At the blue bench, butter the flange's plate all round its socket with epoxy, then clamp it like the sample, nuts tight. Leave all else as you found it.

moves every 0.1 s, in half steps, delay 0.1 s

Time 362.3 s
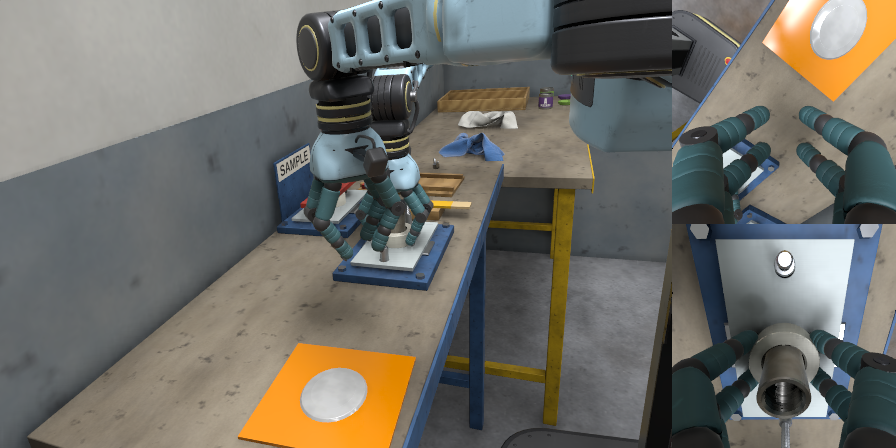C521 R515583442501600503593500463041t519471630i519529631m481529631r481472630e547510508 L499560386501600500406501467023t519520631i519480631m481480631r481520631e542499323

Rt500498500i500502500m500502500r500498500
Rt500496500i500504500m500504500r500496500
Rt500491500i500509500m500508500r500490500
Rt500491500i500509500m500509500r500489500
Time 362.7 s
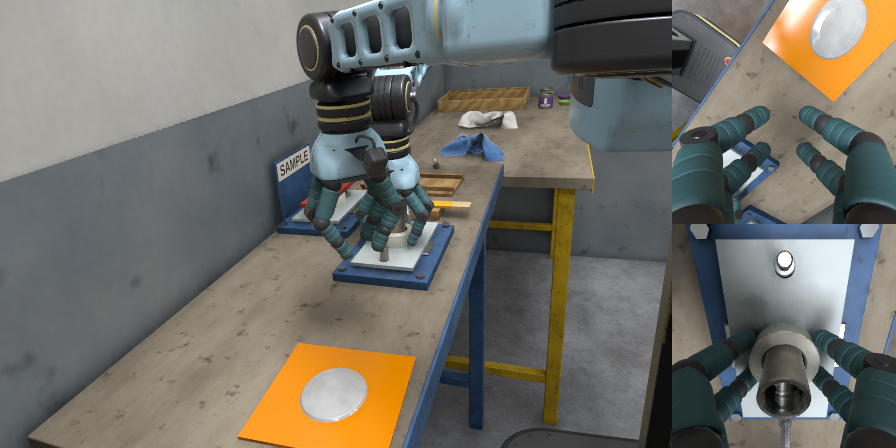C521 R515583442501600503593500463050t519467631i519533631m481533631r481468631e547510508 L499560386501600500406501467023t519520631i519480631m481480631r481520631e542499323

Rt500494500i500506500m500506500r500493500
hold
hold
hold
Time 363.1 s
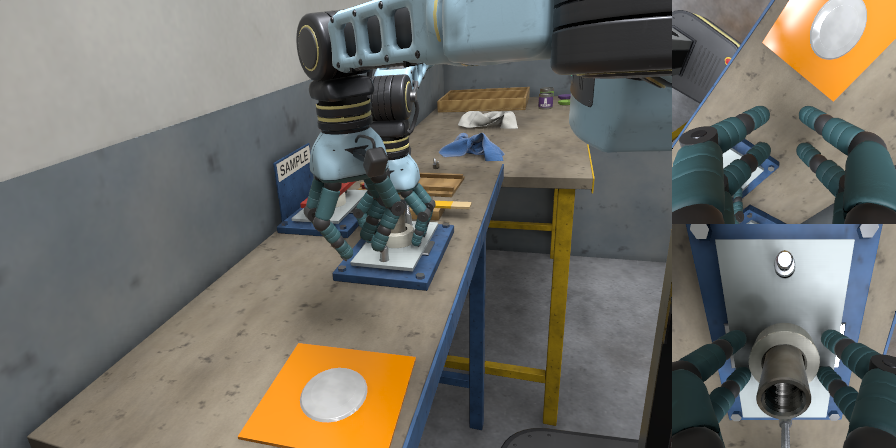C521 R515583442501600503593500463061t519461631i519539631m481539631r481461631e547510508 L499560386501600500406501467023t519520631i519480631m481480631r481520631e542499323

hold
hold
R502478502
R502458502
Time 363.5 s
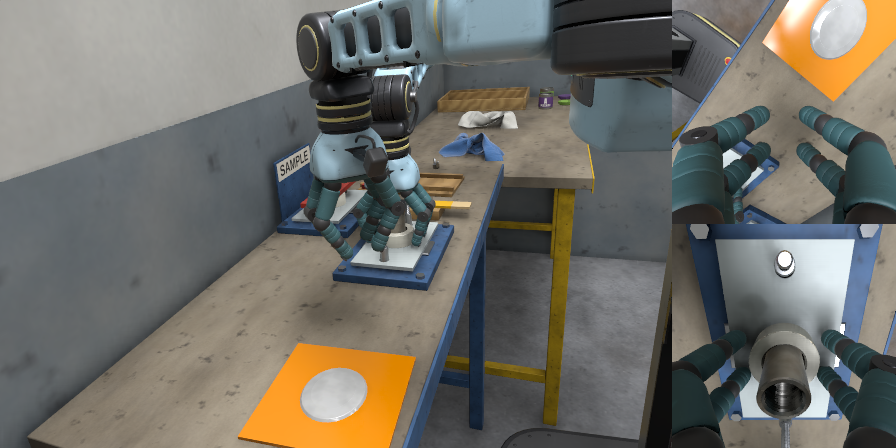C521 R515582442501600503593500463062t519461631i519539631m481539631r481461631e547510508 L499560386501600500406501467023t519520631i519480631m481480631r481520631e542499323

R502438502
R502430504t500495500i500505500m500505500r500495500
R503432526
R504438552e514464543
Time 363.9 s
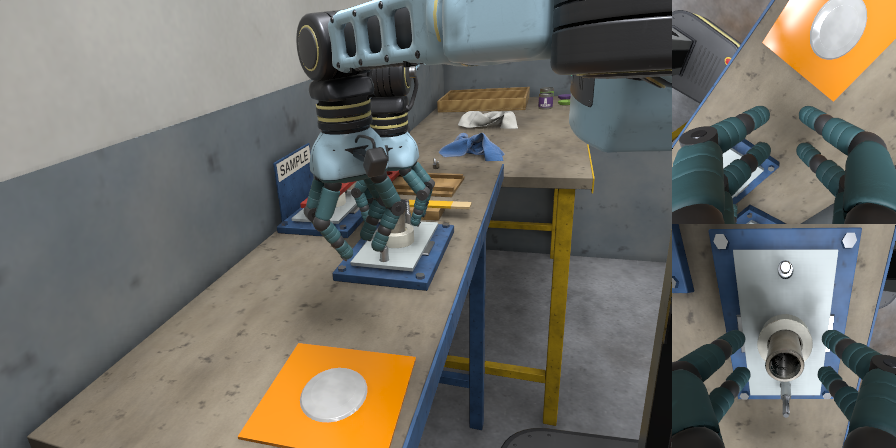C521 R515572442501600503593500463065t519459631i519541631m481540631r481459631e547506509 L499560386501600500406501467023t519520631i519480631m481480631r481520631e542499323

R506456586500502500500
R507472612
R508486628498502500500
R506494632
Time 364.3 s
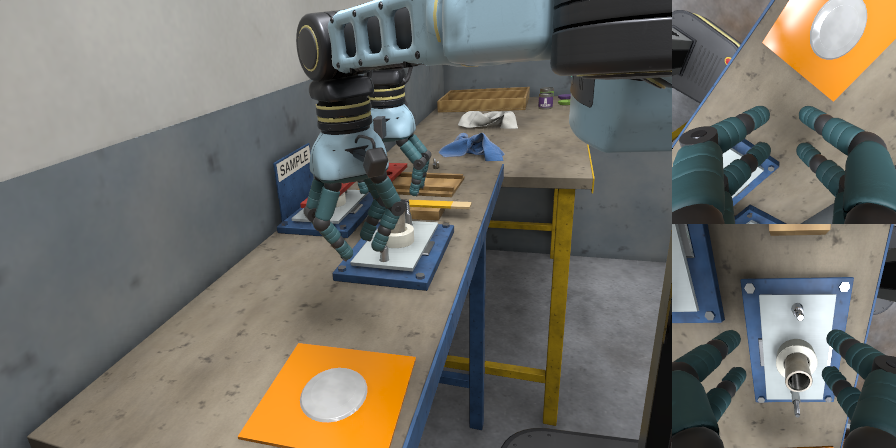C521 R516565460500600502593501462071t519456631i519543631m481543631r481456631e553501525 L499560386501600500406501467023t519520631i519480631m481480631r481520631e542499323

R506498634500502500500
R506500634
R508500634500502500500
R508500634
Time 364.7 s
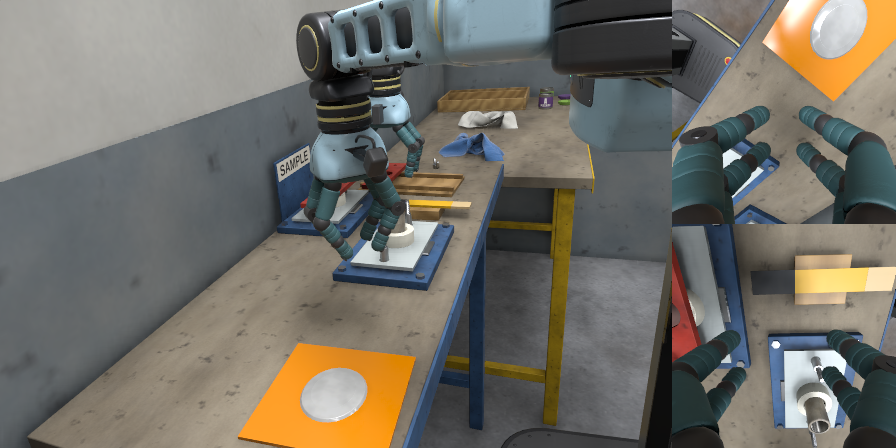C521 R517565480500600502592501462071t519456631i519544631m481543631r481456631e562501537 L499560386501600501406501467023t519520631i519480631m481480631r481520631e542499323

R508502634500502500500
R506502632
R506504632500502500500e570502547
R506506632500502500500
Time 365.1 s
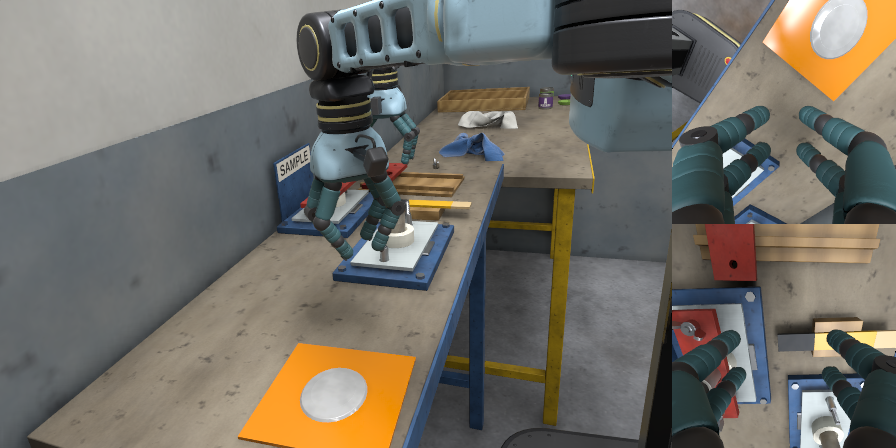C521 R518565505500600501592500461071t519456631i519544631m481543631r481456631e578503552 L499560386501600500406501467023t519520631i519480631m481480631r481520631e542499323

R506508632500504500500
R508510630
R508516626
R505522614
